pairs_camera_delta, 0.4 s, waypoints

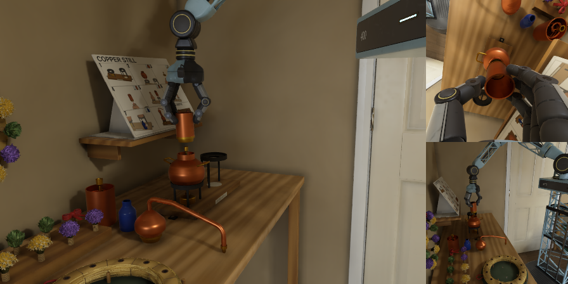R -87 -80 1127, -1 98 18, -99 -3 12, 51, tips 0 -34 175, 30 27 177, 0 40 178, -30 23 176. Camera 1227, -2 -98 -18

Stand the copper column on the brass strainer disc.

position x=-2 y=+27 z=+8 rotation rx=+0.4 ry=-0.2 rz=+0.2 grip=-15 thumb thumb_x=+0 thumb_y=+26 thumb_z=-9 index index_x=+0 index_y=-11 index_z=-3 middle middle_x=+0 middle_y=-23 middle_z=-5 ring ring_x=+0 ring_y=-6 ring_z=-2
